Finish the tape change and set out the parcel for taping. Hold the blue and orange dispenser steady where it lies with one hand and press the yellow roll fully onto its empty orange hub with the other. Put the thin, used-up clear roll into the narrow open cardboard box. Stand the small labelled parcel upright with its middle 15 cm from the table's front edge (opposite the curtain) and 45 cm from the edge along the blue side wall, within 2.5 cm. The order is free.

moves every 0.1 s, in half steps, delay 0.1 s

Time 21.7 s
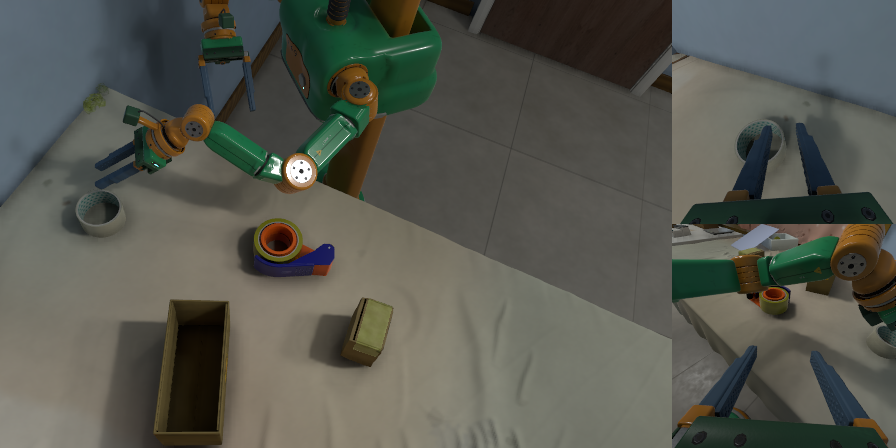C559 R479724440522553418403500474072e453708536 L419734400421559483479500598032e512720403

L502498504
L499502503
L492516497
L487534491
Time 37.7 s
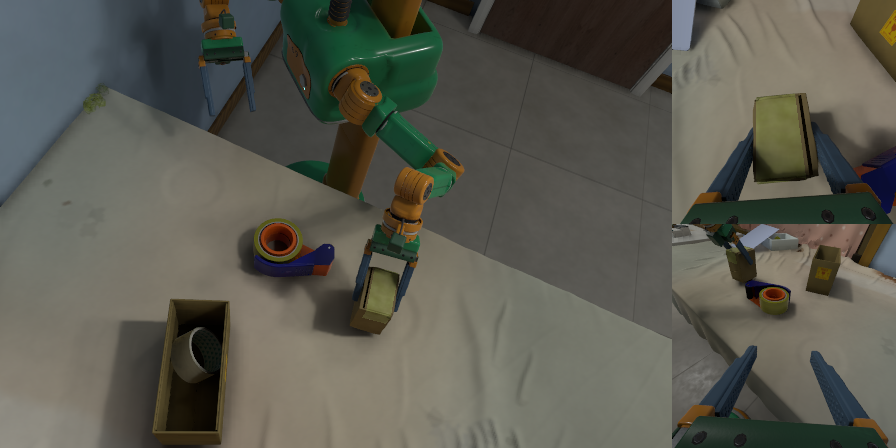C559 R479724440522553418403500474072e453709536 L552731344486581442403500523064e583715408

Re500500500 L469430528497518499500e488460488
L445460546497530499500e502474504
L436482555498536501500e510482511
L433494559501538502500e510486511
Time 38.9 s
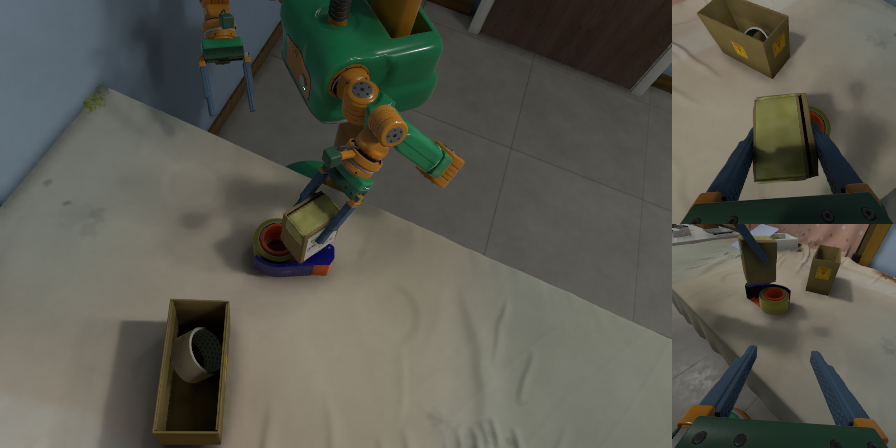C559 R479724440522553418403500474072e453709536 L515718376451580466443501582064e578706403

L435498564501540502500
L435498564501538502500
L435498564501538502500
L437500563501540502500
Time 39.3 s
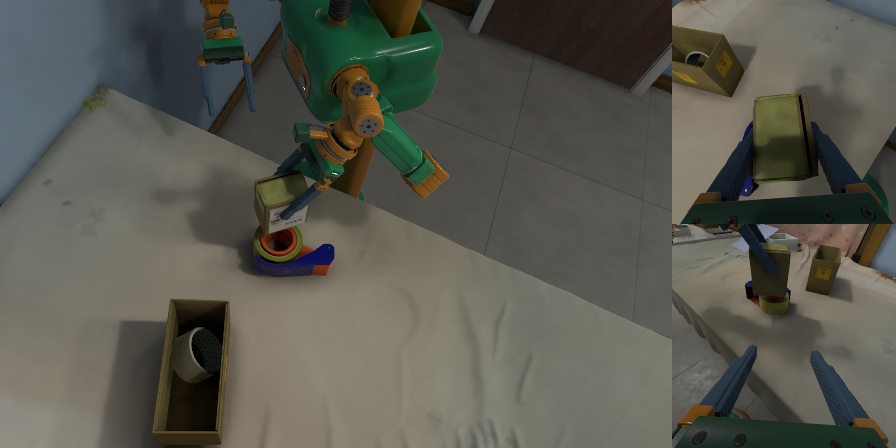C559 R479724440522553418403500474072e453709536 L500718389443580481468500595064e567708397

L444514558501536502500
L455532550501530502500
L473554533501518502500
L492566515500508500500
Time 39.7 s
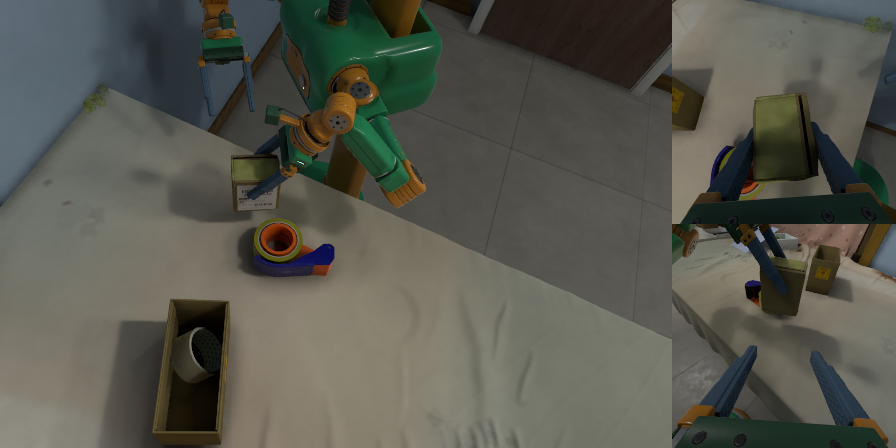C559 R479724440522553418403500474072e453708536 L489724399440580495492500600064e564708395

L501562506
L504552505
L504538505
L504524503
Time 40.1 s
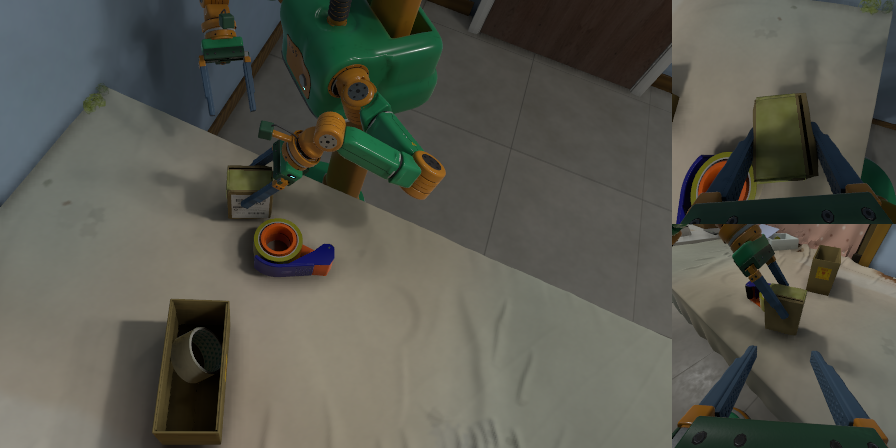C559 R479724440522553418403500474072e453709536 L488736400440580496493501600064e572706400

L504512503502500499500
hold
hold
L502502504500500500516
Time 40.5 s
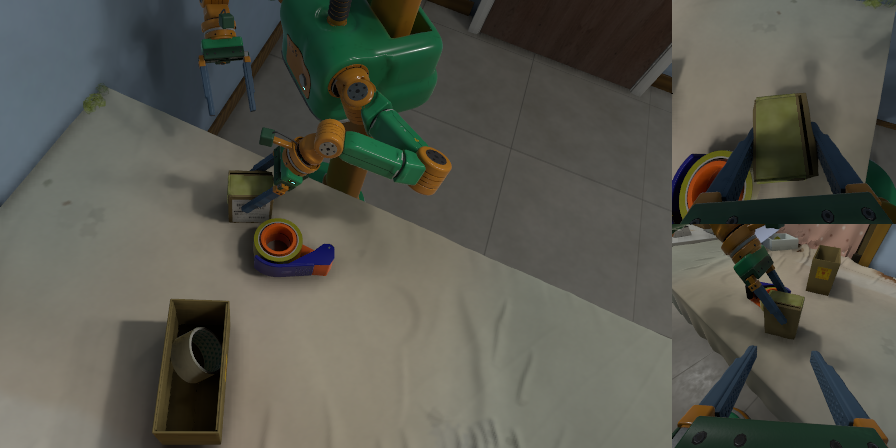C559 R479724440522553418403500474072e453709536 L488738400440580496493500600064e573705400

hold
hold
hold
L501496502
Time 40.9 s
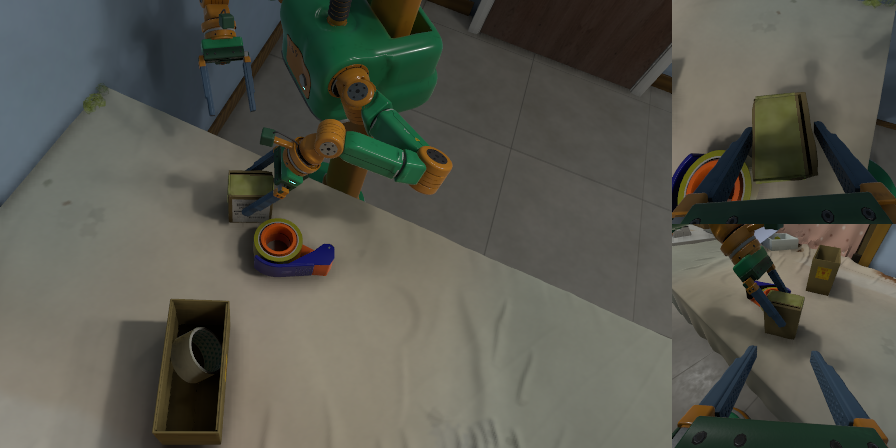C559 R479724440522553418403500474072e453709536 L488739400439579496493500600080e574705400

L505482502
L510464502
L513446500499500498500
L513434500
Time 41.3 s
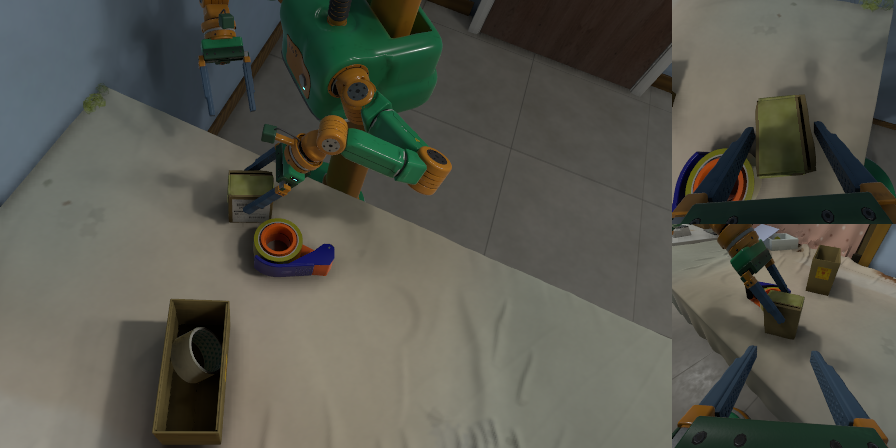C559 R479724440522553418403500474072e453709536 L490733400440580496493500600080e572706399

L516428501
L517426503
L519428502e418512473
L517436503500498500500e427494482
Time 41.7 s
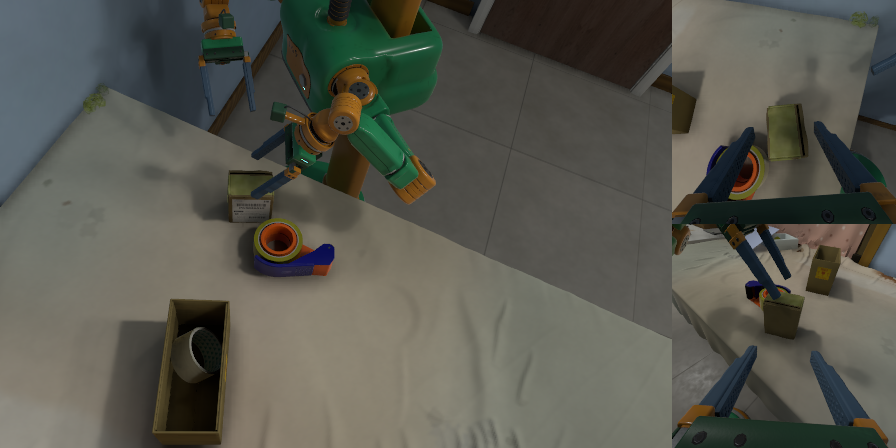C559 R479724440522553418403500474072e453708536 L494717401440580497494500600080e559709394

L512450503e456482492
L510466502e487476502
L505482502e504484503
hold
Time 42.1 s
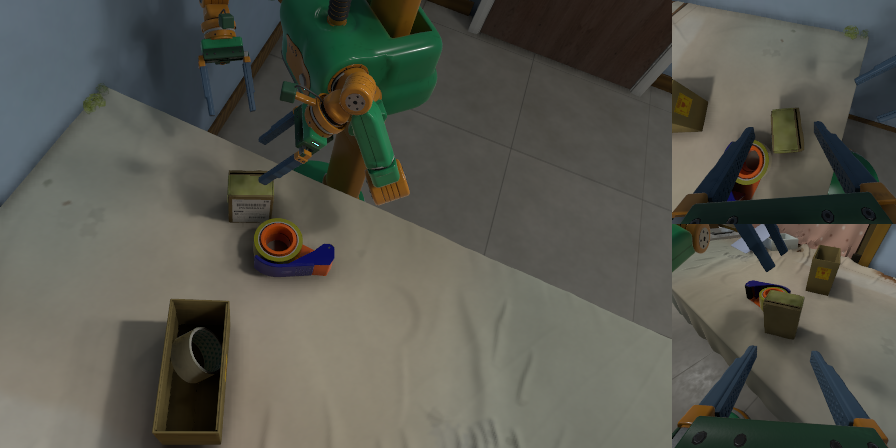C559 R479724440522553418403500474072e453709536 L497708401440580497494500600080e554705393

hold
hold
L502498504
hold
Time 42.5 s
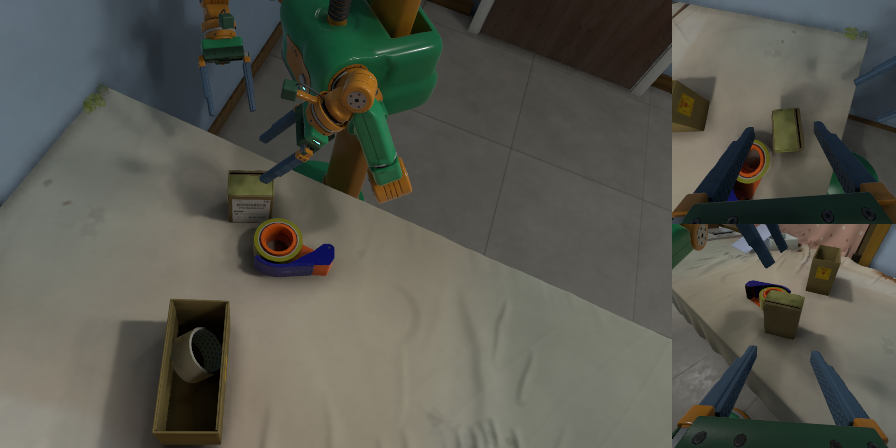C559 R479724440522553418403500474072e453708536 L497708401440580497494500600080e554704393

hold
hold
hold
hold
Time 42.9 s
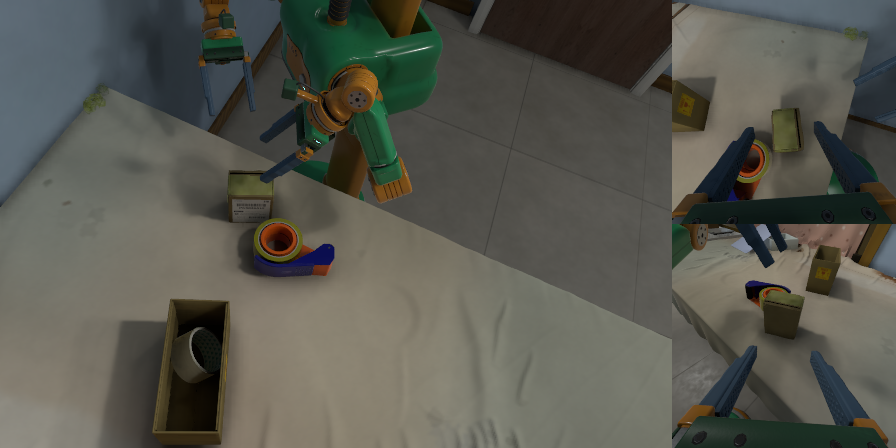C559 R479724440522553418403500474072e453708536 L497708401440580497494500600080e554704393

hold
hold
hold
hold
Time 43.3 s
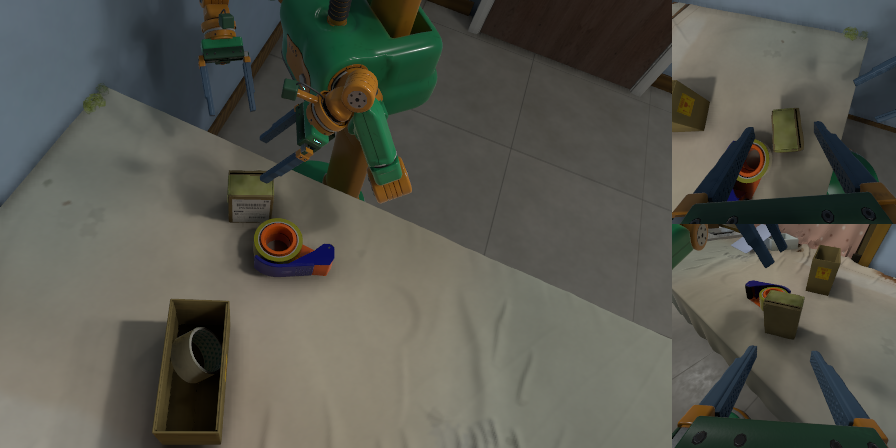C559 R479724440522553418403500474072e453708536 L497708401440580497494500600080e554704393

done
